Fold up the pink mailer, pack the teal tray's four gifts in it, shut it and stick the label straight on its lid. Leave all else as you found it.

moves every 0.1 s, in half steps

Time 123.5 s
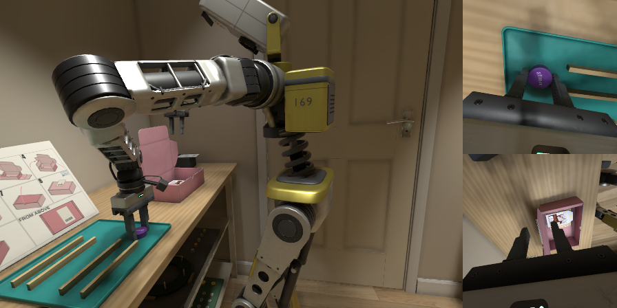C512 R433526525495598483596500471040e508473533 L433581393500600500471500404041e453490334

L500440500
L501416503
L501412504
L497422520
L493438544
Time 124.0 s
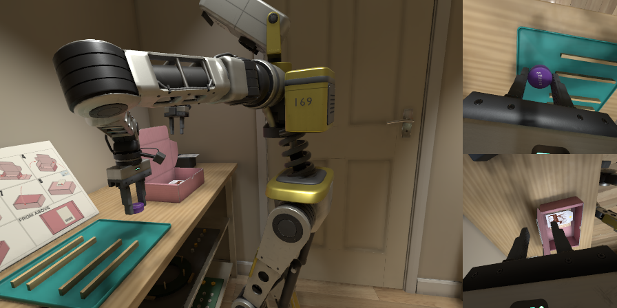C512 R434526525495598483596500471040e508473533 L433562394499600500471500404041e457486330

L489458575e444488553
L487476601
L486486616
L491494619
L495498619500498500500
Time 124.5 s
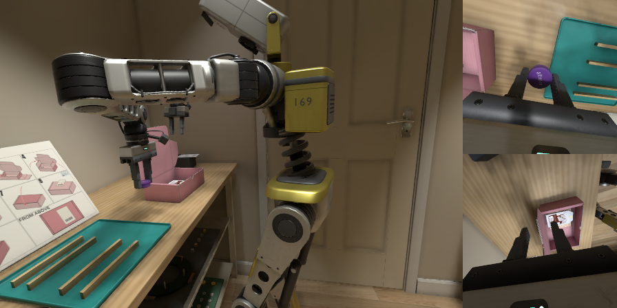C512 R433526525495599484596500471040e508472533 L429553422500600500471500404041e440484353

L504502618e457500614
L511506616e469498610
L516512615
L519516612
L521514613
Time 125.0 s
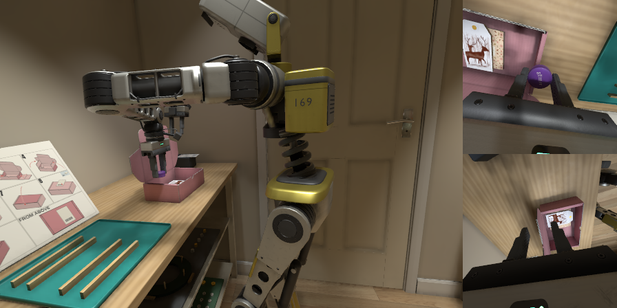C512 R433526525495599484596500471040e508473533 L432555452500600499472499404041e432486384

L517510586
L508506539
L500502506
hold
hold
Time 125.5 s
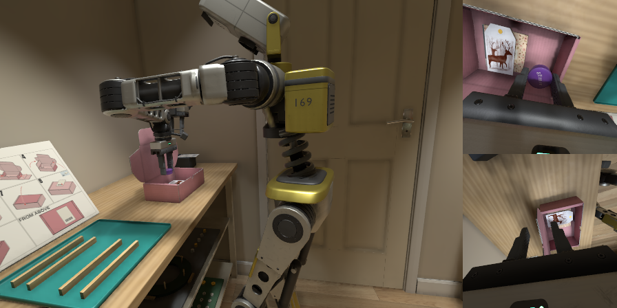C512 R433526525495599483596500471040e508473533 L435557466500600500472500404041e433488396

hold
L500528500e501508503
L500558500e503522510
L500570500
L498568499
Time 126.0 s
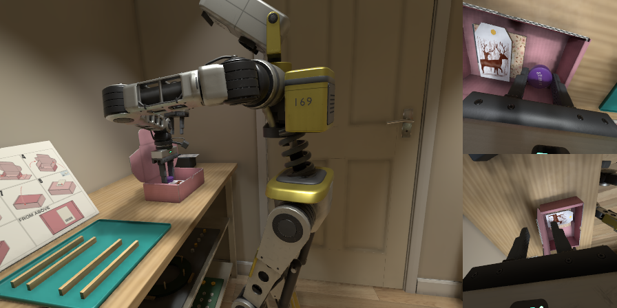C512 R433526525495598483596500471040e508473533 L434568466500600500472500404041e433492397

L500560500
L500548500
L500536500
L500526500
L500512500
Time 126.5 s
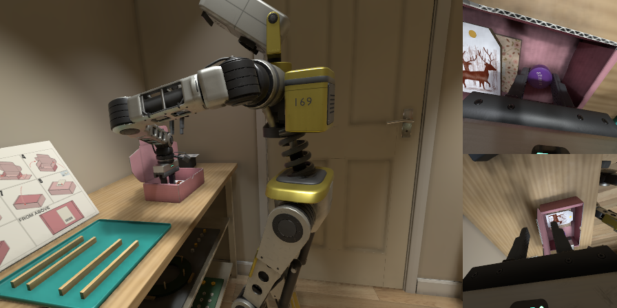C512 R433526525495598483596500471040e508472533 L434580466500600500472500404041e435499399

hold
hold
L500500500500500500511
hold
hold
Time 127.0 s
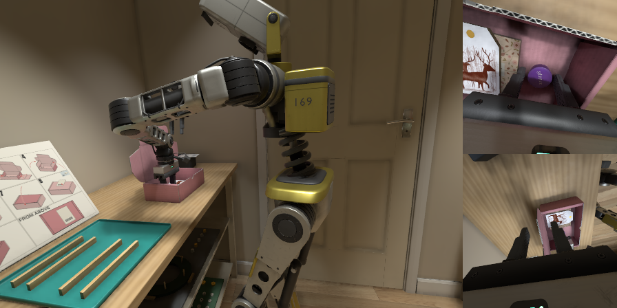C512 R433526525495598483596500471040e508472533 L434580466500600500472500404052e435500399

hold
L503476499
L510432497e490460486
L511400493502504501500e488444475
L507394486502510501500e489444469
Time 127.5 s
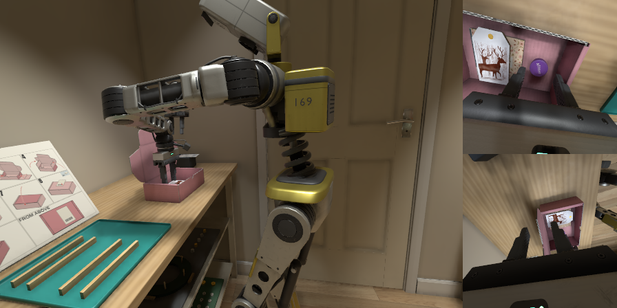C512 R433526525495598483596500471040e508472533 L436564465499600501470501405052e433492396

L499398472504526499500e492448451
L490404454511548499500e494454424
L483408439515564501500e502460401
L477412433516574501500e510470396
L466422440518578504500e517478407
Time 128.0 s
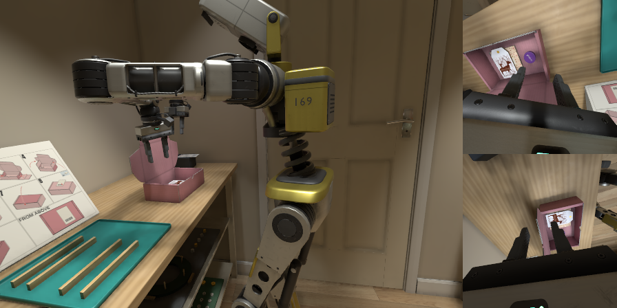C512 R433526525495598483596500471040e508472533 L432538450502599513425510435052e433480374

L455436451521580507500e520490416
L444452466524580510500e519500439
L431470480527580514500
L423480491530580517500
L419482496532580517500
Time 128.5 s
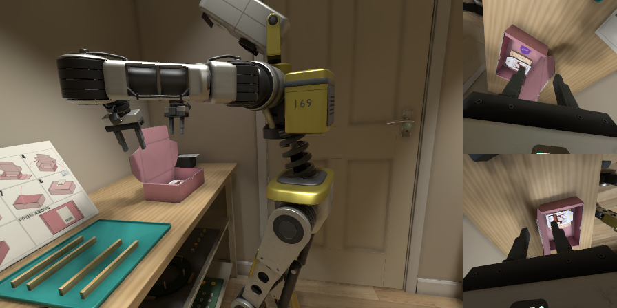C512 R433526525495598483596500471040e508473532 L414528443508593535400506508052e437481358

L438490496525562515500
L473496499512530508500
L496500501
hold
hold
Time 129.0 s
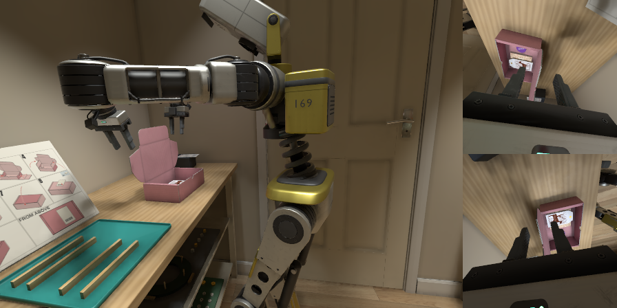C512 R434526525495598483596500471040e508473532 L408527443512590541404500528052e437483358

R496520499500500500490 L501518509498500499478
R495538496501498498500 L503534516
R494546494 L504542520501502498500e495510513
R494544494500498500500 L502540520501502498500e494508517
R495546496500498500500 L504542518
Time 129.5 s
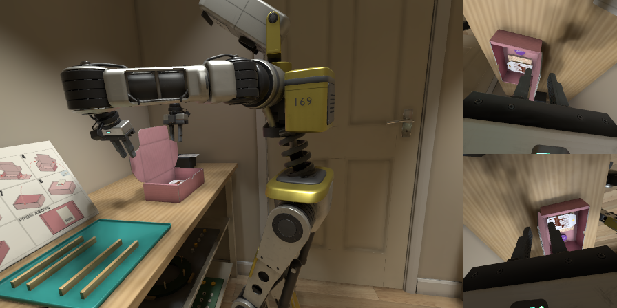C512 R432536524496599483596499473030e506477531 L409536447513591540404501529030e436486361

R495544496499498497500 L504538518500502500500
R495524496 L501522511
R499506497
hold
hold
